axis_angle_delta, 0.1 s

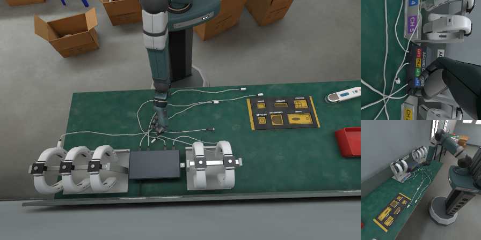R 541 -318 101, 14 -67 -73, 98 17 4, 14, tips 15 27 124, 16 69 126, 6 44 74. Base. Camera 841 -266 989, -32 9 -94, 36 93 -3

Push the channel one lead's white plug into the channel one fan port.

position: 1.4 0.2 -2.6; rotation: -0.62 0.35 0.70 4.3; gripper: 1.4; thumb: 0.0 0.0 0.0; index: 0.0 0.1 -0.1; middle: 0.0 0.0 0.0
base: 0.0 0.0 0.0
